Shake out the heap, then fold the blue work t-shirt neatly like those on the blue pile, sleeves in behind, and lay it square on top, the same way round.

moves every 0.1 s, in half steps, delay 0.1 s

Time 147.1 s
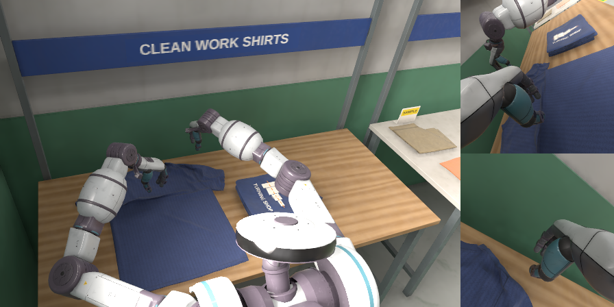C539 R482783621497600506465493593035t521530653i530585654m505586654e584746523 L447778533500600503427503431034t522469653i530415655m506415655e404769417

R525500514500490500500 L555504466496538500500
R527500516500490502500 L558504467496538500500
R527502514500490502500e525500506 L560504469498540500500
R529500516500490500500 L560506469498540500500
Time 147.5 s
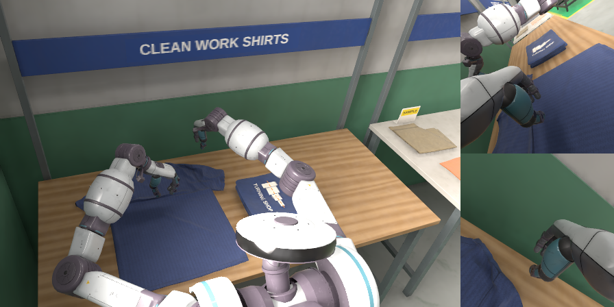C539 R487783624497600507458493590035t522530653i530585654m505586654e589747524 L459779526500600502411501454034t522469653i530415655m506415655e406771419

R529498516500490500500 L560506469496538500500e514504525
R527500516500488500500 L562508471496538500500e516502529
R529502518500490502500 L560508473498538500500
R531500518500490502500 L560508475498538500500
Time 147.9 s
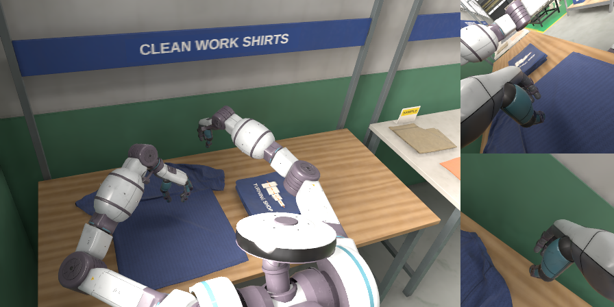C539 R493783627496600507451492587035t521530653i530585654m505586654e593747525 L471780519500600501402500479034t522469653i530415655m506415655e409773424

R531500518502490500500 L562508475498538500500
R529498516502490500500 L562508477498538500500
R527500516500492500500 L557508481498534500500
R523500514500492502500 L547506484498528500500
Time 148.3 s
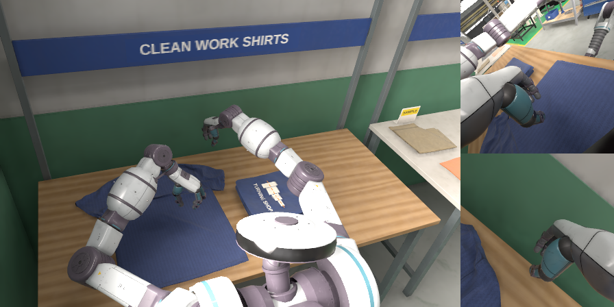C539 R500783630495600507445491583035t521530653i530585654m505586654e597748525 L484782514500600501400500506034t522469653i530415655m506415655e414775431

R517500511 L535504489498522500500
R513500507500496500500 L525504492498516500500
R506498504
L504502498
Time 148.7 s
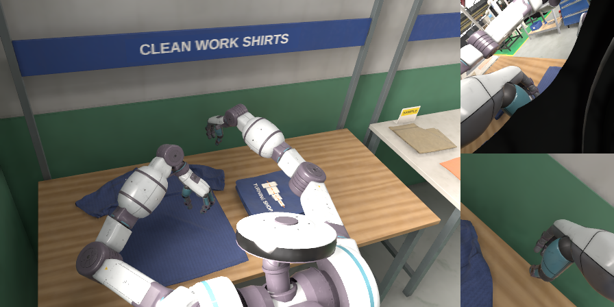C539 R504783633494600507442491581035t521530653i530585654m505586654e599749525 L492783512500600500403500523034t522469653i530415655m506415655e418776436

L500500500500500500500
hold
hold
B499499506
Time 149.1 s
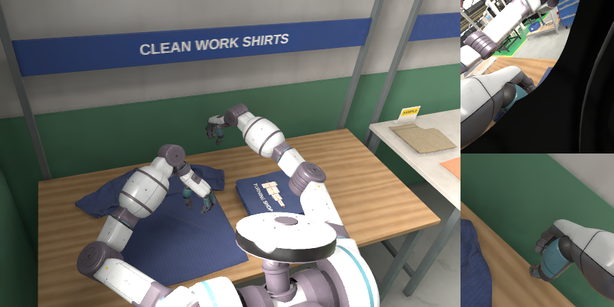C539 R504783633495600507441491580035t521530653i530585654m505586654e598749525 L492783511500600500403500524034t522469653i530415655m506415655e418776436

B498496517
R498500498 B498493531
B497490544
B496488555
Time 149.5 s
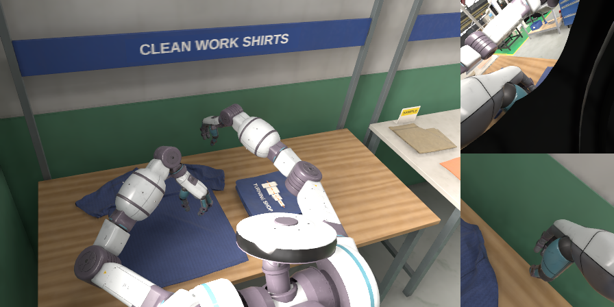C539 R494783630494600507438491578035t521530653i530585654m505586654e593749526 L488783508500600500402500520034t522469653i530415655m506415655e417776430

B495486564
B495485571
B495483576
B494482580
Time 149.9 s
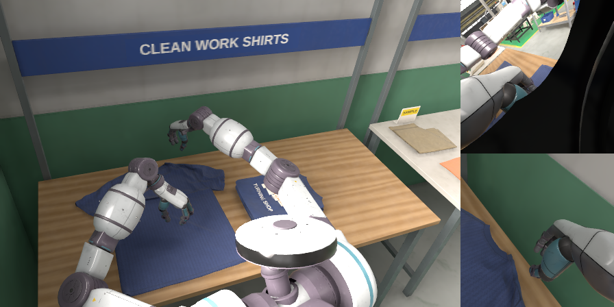C539 R454783613493600505425491566035t521530653i530585654m505586654e570749528 L469783492500600500400500502034t522469653i530415655m506415655e413776403

B494482582
B494483581
B495483577
B495484572
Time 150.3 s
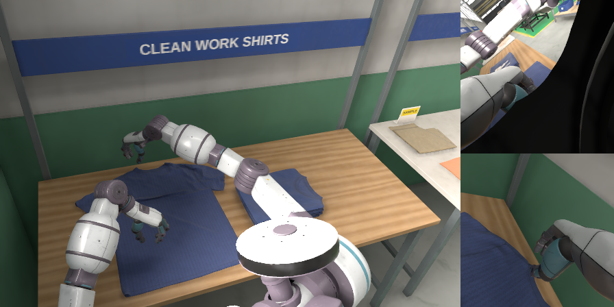C539 R408783581492600504412491547035t521530653i530585654m505586654e540749525 L450783466500600500402500479034t522469653i530415655m506415655e416776367

B496486565
B496488555
B497490544
B497493533
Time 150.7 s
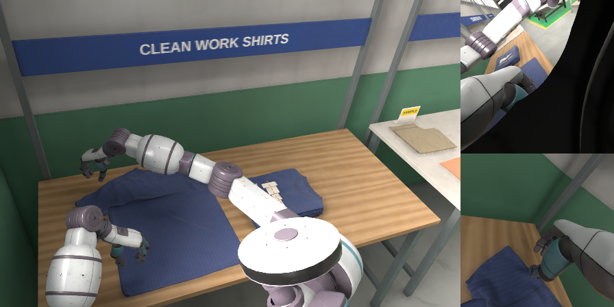C539 R376783547492600502405492530035t521530653i530585654m505586654e516749517 L439783443500600500408500461034t522469653i530415655m506415655e424776338

B498496520
hold
hold
hold
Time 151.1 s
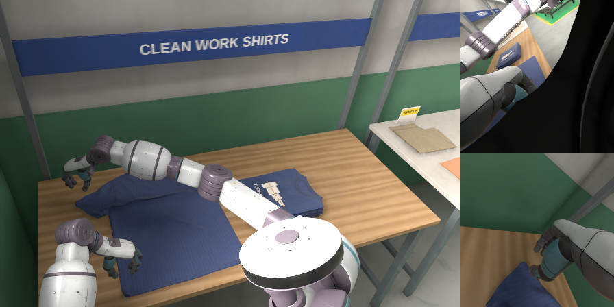C539 R367783534492600502403491523035t521530653i530585654m505586654e508749513 L436783434500600500411500455034t522469653i530415655m506415655e429776329

hold
hold
R498508500t500499500i500501500m500501500 L500508498
R498518502 L500518500t500501500i500499500
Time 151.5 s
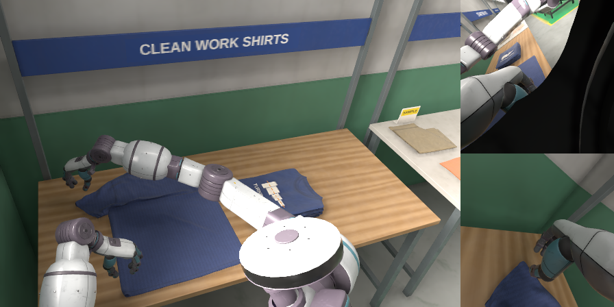C539 R367783534491600502403491523035t521530653i530585654m505586654e509749513 L436783434500600500410500455034t522469653i530415655m506415655e428776329

R496530504500500498500 L498532500
R494536504500500496500i500501500 L496538498500502500500
R492540505 L496542498
R494540504500502498500 L496542498
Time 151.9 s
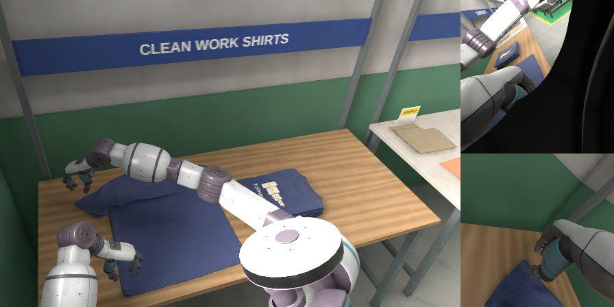C539 R366788535493600502403493523037t521529653i530586654m505586654e507751512 L436789434500600500410500456035t521470653i530414655m506415655e429779328

R494538504500502498500 L496542498
R494538504500500498500 L498542498500502500500
R494540504500500498500 L498540498
R494540506500500498500 L498542498
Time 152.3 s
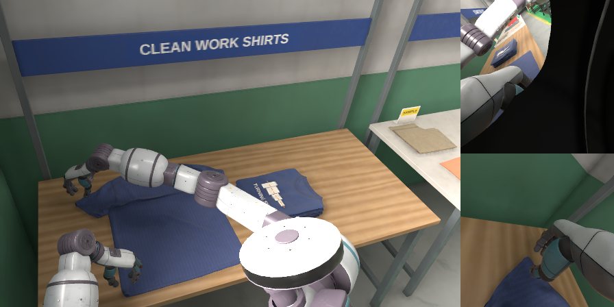C539 R365796536494600501403494524037t521529653i530587654m505586654e505754509 L436797434500600500410500457035t521470653i530414655m506415655e431783327

R494536504500500498500 L496538498
R496528502500500498500 L496532498e503508492
R498522502 L498524498500502500500e503506492
R498514502 L500516498e502504496
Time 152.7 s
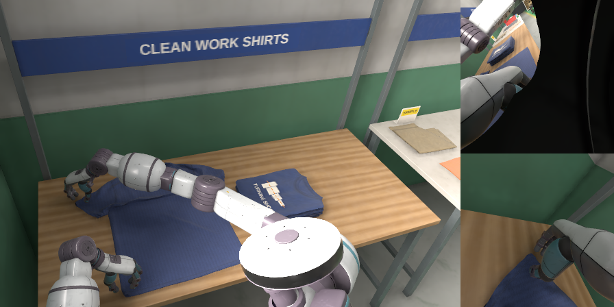C539 R364804537496600501403496524037t521529653i530587654m505586654e502756505 L435805433500600500410500457035t521470653i530414655m506415655e432786325

R498508502 L500508500e502502498
hold
hold
hold
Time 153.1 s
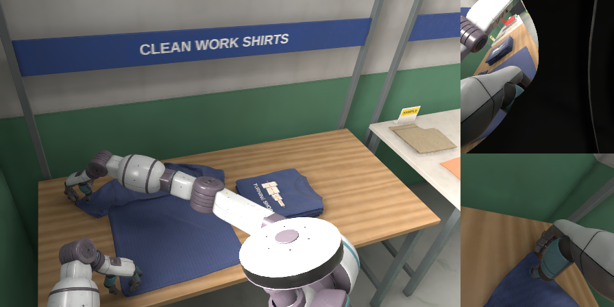C539 R363806537496600501403496524037t521529653i530587654m505586654e501757504 L435807433500600500409500458035t521470653i530414655m506415655e433787325

hold
R500502500 L500502500
R500504500 L500504500
R500506500 L500506500
R500506500 L500504500
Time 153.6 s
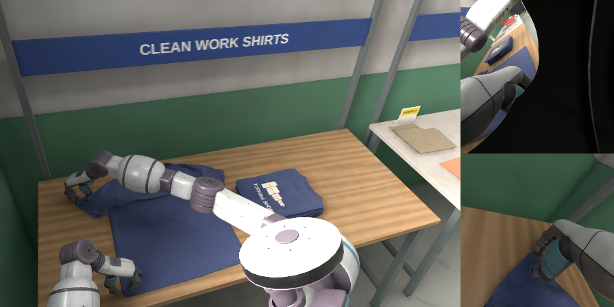C539 R363806537496600501403496524037t521529653i530587654m505586654e501757504 L435808433500600500409500458035t521470653i530414655m506415655e433787325

R500506500 L500504500
R500508500 L500506500
Rt500499500 L500506500
L498506500
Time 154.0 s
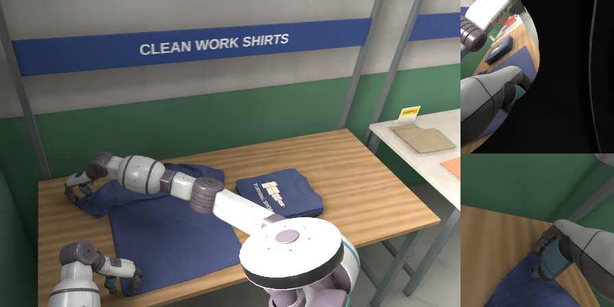C539 R364807537496600501403496524037t521530653i530587654m505586654e501757504 L435809433500600500409500458035t521470653i530414655m506415655e433787324

L498506502
L500506502
Rt500499501 Lm500499500
hold
Rt501498501 L498504500
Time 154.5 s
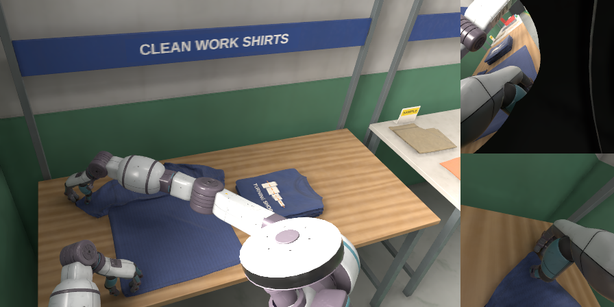C539 R364807537496600501403496524037t521530653i530587654m505586654e501757504 L435809433500600500409500458035t521470653i530414655m506414654e433788324

hold
Rt501501500i500499500m500499500 Lt500498500i500502500m500501500
Rt500505500i500496500m500496500 Lt500494500i500505500m500505500
hold
Rt500505500i500496500m500496500 Lt500495500i500505500m500505500
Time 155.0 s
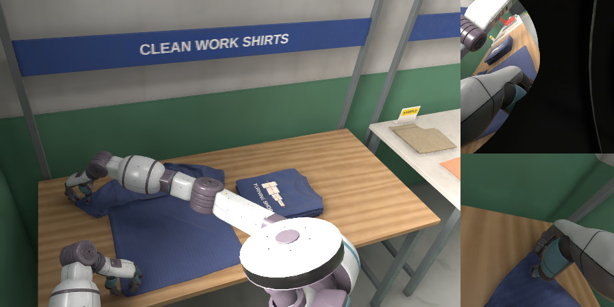C539 R364807537496600501403496524033t521531653i530585654m505584654e501757504 L435809433500600500409500458029t522467653i530417655m506417654e433788324

Rt500505500i500496500m500495500 Lt500495500i500505500m500505500
Rt500505500i500496500 Lt500496500i500505500m500505500
Rt501505500i500496500m500495500 Lt500495500i500506500m500505500
Rt501505500i500496500m500495500 Lt500495500i500506500m500505500
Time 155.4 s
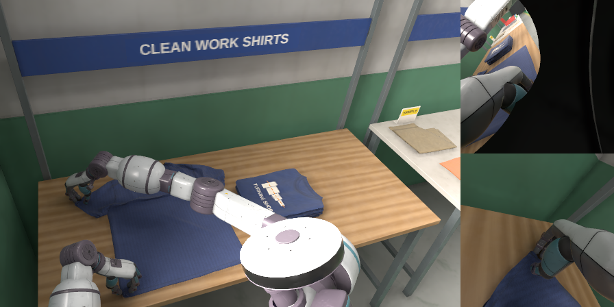C539 R364807537496600501403496524023t521536654i530580654m505579654e501757504 L435809433500600500409500458018t522461653i530422655m506423655e433788324

Rt501505500i500496500m500495500 L498506500t500495500i500506500m500505500
Rt500505500i500496500m500495500 Lt500495500i500506500m500505500
Rt500506500i500496500m500495500 Lt500495500i500507500m500505500
R498510500t500506499i500496500m500495500 Lt500495500i500507500m500506500
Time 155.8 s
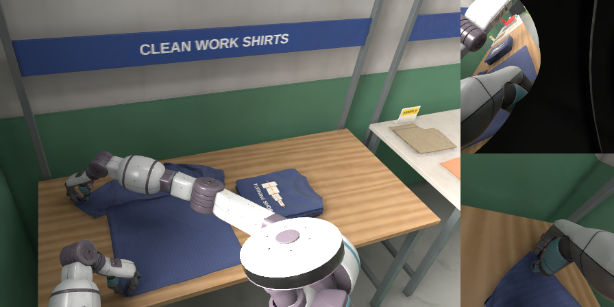C539 R364807537496600501403496524013t521541654i530575654m505573654e501757504 L435809433500600500409500458007t522455654i530428655m506428655e433788325

Rt500506499i500496500m500495500 Lt500495500i500508499m500506500
R498508502t501506500i500495500m500495500 Lt500494500i500508499m500506500
Ri500495500m500495500 Lt500494500i500504499m500506500
R498508502t501504500i500495500m500495500 Lt500494499i500504499m500503500
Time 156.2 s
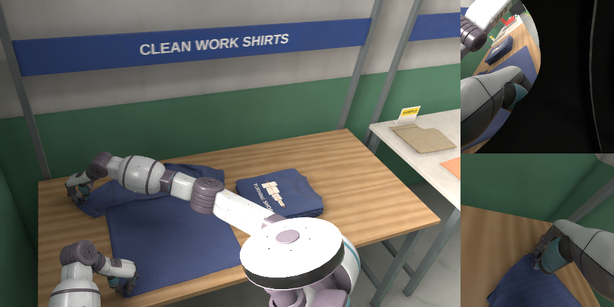C539 R364807537496600501403496524001t521547653i530570655m505567655e501757504 L435809433500600500409500458000t521453655i530433656m506435655e433788325

Rt500506500i500495500m500495500 Lt501483494i499512495m501505497
Rt500505500i500494500m500495500 Lt503471489i499519492m501509495
Rt500502499i500493499 Lt504462484i498524490m501512494
Rt501510497i500493497m501496498
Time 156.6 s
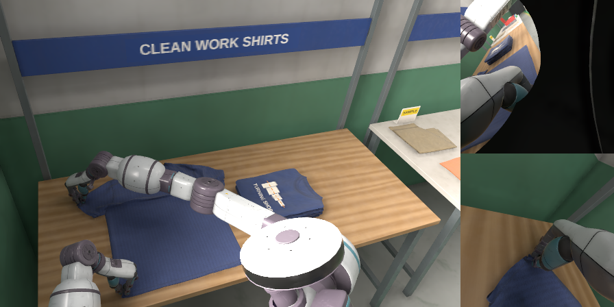C539 R364806537496600501403496524000t521548655i530567656m505563656e501757504 L435809433500600500409500458000t521453655i531437655m506437655e433788324

R498510502500500498500t502522492i499486494m501492496 L498506500
Rt504534487i499480491m501489494
Rt504536485i499477490m501488494
Rm502488494
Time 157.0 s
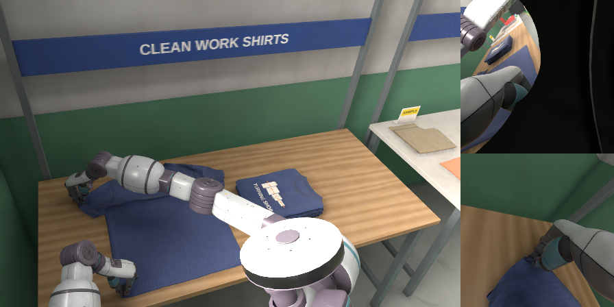C539 R364807537497600501403497524000t521550654i532566655m505562655e500757503 L435809433500600500409500458000t521452655i532438655m505438655e433788324

L500506502
R500508502
L502508502
L502506502
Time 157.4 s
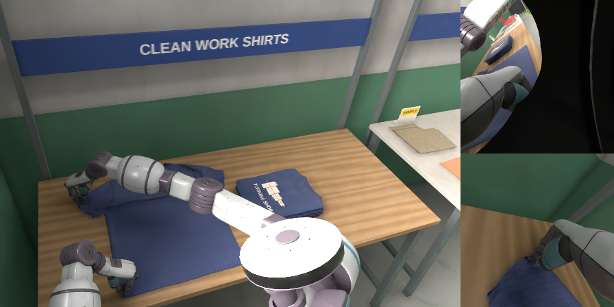C539 R363807537497600501403497524000t520550654i527567655m506562655e500757503 L435809433500600500409500458000t521452655i532438655m505438655e433788324

Ri502476490 L502506502
R500510500 L502506502
L502506502
Rm501488493 L502506502
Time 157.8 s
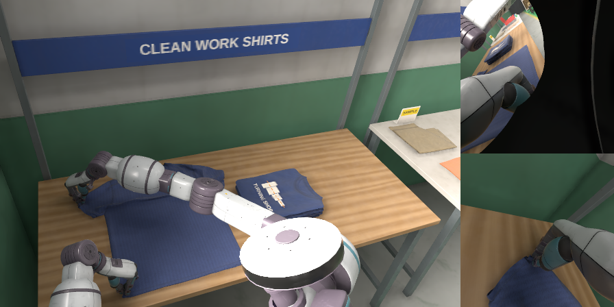C539 R363807537497600501403497524000t521550654i528567656m506562656e501757503 L436809434500600500409500458000t521452655i532438655m505438655e433788325

L502506502
R500508502 L502506502
L502506502
hold
hold
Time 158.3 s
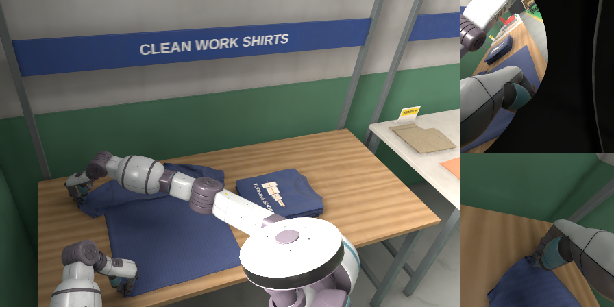C539 R364807537497600501403497524000t521550654i528566656m506562656e501757503 L436809434500600500409500458000t521452655i532438655m505438655e433788325

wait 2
R502496502 L504500502
R508478505500498500500 L506492502
R517456509500494502500 L508482503
R523440510500492502500 L510476503
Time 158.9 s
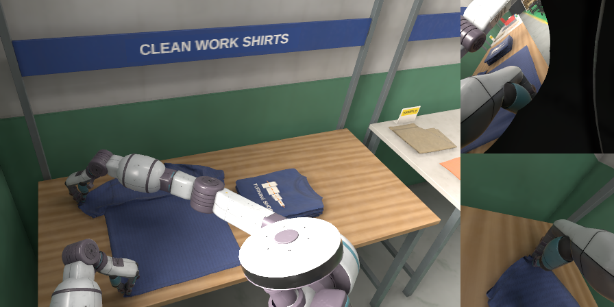C539 R365804538497600501403497523000t521550654i528566656m506562656e502756505 L437809434500600500409500458000t521452655i532438655m505438655e433788325

R529436512498492500500 L512472505
R531438514498492500500 L512474505
R535442515500492500500 L515476507
R539446515500492500500 L517478507
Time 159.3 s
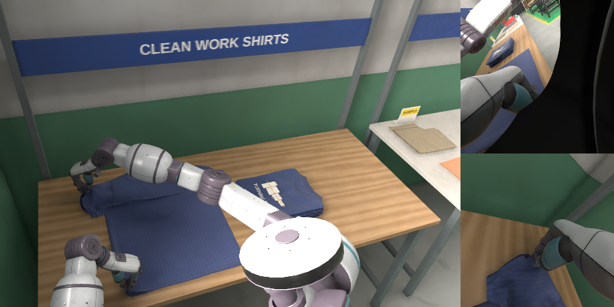C539 R371791540496600501402496517000t521550654i528566656m506562656e508753512 L439803435500600500409500458000t521452655i532438655m505438655e432786326

R544448519498492500500e539482541 L519478509500502500500
R546450520498492500500 L521478508
R550452522498492500500 L523480510
R552456522498492500500 L523480510
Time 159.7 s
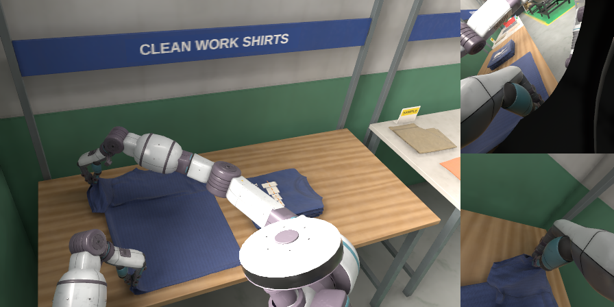C539 R380781544495600501401495512000t521550654i528566656m506562656e516750521 L443798437500600500409500459000t521452655i532438655m505438655e432785329

R556462524498492500500 L523484510
R558466523500492500500 L525486510
R560470525500492500500 L525488510
R562474525498492500500 L525490510500502498500
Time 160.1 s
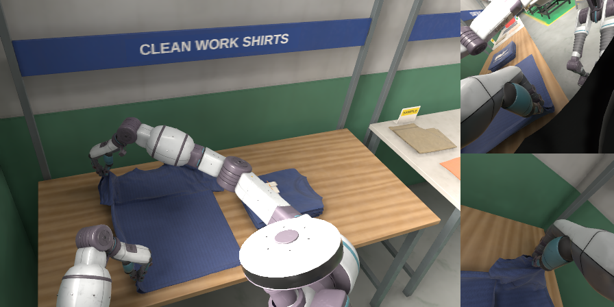C539 R391773548495600501400495506000t521550654i528566656m506562656e527750528 L448795439500600500409500458000t521452655i532438655m505438655e431784331

R564482527498492498500e555500532 L527492512
R564488527498492498500e555496532 L529494512
R564492527498492500500 L527494512
R564496527498490500500 L527498510
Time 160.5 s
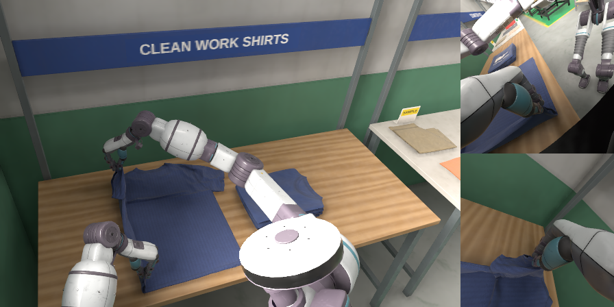C539 R405769553495600500400495500000t521550654i528566656m506562656e538750535 L454793441500600500409500459000t521452655i532438655m505438655e431784334

R564504527500490500500 L527500512e499498508
R564510527500492500500 L527502512
R564514527498492500500 L527504512
R564518527498492498500 L527506512
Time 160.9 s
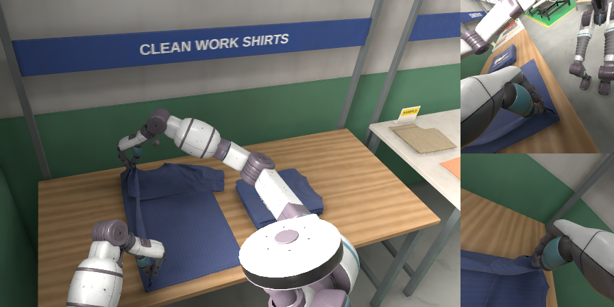C539 R418770559494600500400494494000t521550654i528566656m506562656e551752541 L459793443500600500409500459000t521452655i532438655m505438655e431784336

R562524525498492498500 L525510512502502500500
R558528525500492500500 L525510510
R556534524500492500500 L525514510
R556536522500492500500e553514512 L523514510
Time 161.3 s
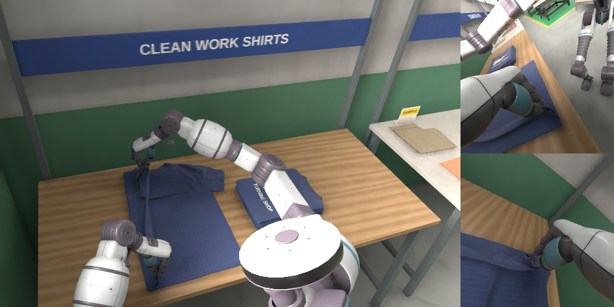C539 R431775564494600500401494489000t521550654i528566656m506562656e562756545 L465795446500600500408500460000t521452655i532438655m505438655e432786339

R554540522498492500500e553514510 L521518510
R550546520498492500500e547514508 L521516508
R539544517498492500500 L519518507
R531538514500494500500 L514514505
